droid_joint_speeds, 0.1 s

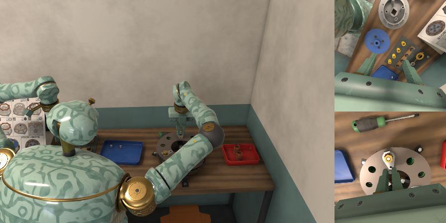R joints 132 39 -108 81 -107 111 -17, 609 -259 131, 0 0 -100, 34 -94 0, 10. L joints 139 53 -81 131 -98 127 -12, 359 200 205, 0 0 -100, 77 64 0, 66. Torso joints 168. Base. Camera -513 -494 991, 81 22 -55, 27 -96 2

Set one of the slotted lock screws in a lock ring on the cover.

[-0.10, -0.01, 0.00, -0.02, 0.00, -0.05, 0.05, 0.94, 0.00, 0.01, 0.00, 0.00, 0.00, 0.00, -0.01, 0.40, 0.000, 0.000, 0.000, 0.00]
